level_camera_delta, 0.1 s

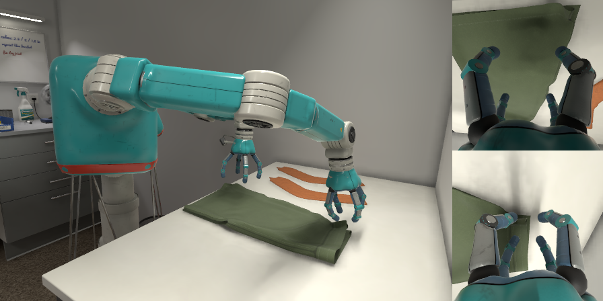R 328 318 700, 20 98 -3, 21 -8 -97, 48, tips 0 -31 123, 31 0 123, 0 31 123, -31 0 124. L 57 287 933, -5 100 -7, -14 6 99, 110, tips 0 62 123, 61 0 123, 0 -61 124, -61 0 123. Base. Camera 1177, 0 21 98, 100 -2 0

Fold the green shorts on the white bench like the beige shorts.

R493492503499488502504t500499500i502500500m500502500r498500500 L496504493501498499501t500500500i500500500m500500500r500500500 B500500500
